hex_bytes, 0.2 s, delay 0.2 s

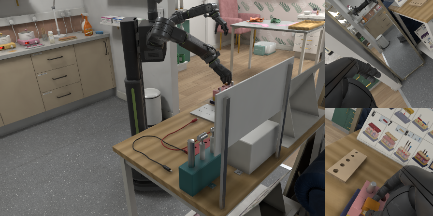R 317 547 1413, 18 97 18, 66 1 -75, 8, tips 13 23 105, 14 50 106, 5 38 53, -9 35 47, -18 35 43. L 403 405 2060, 0 100 0, -70 0 72, 77, tips 13 5 105, 20 -84 106, 5 -84 106, -8 -34 55, -18 -33 50. Base. Camera 1495, -3 43 90, 100 6 0

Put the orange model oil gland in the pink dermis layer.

800800800800800800CDB8017E17FF7F384B7F28007FA8457FC7F78227FA7F98248008008008008008000CC800800800800800800800800800800800800800800800800800800
